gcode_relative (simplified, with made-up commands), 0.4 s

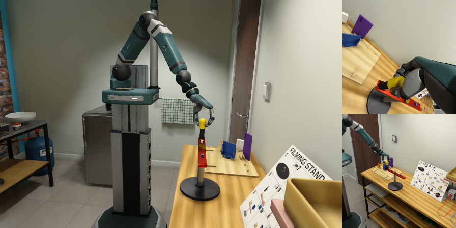R 349 485 258, 21 -5 -98, 27 96 0, 22, tips 14 26 124, 24 63 124, 6 63 124. Base. Camera 1318 441 511, -97 -11 -21, -12 99 2

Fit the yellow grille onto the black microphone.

G91 G1 X-0.3 Y0.4 Z15.7 A0.0 B0.0 C0.0 S7.4
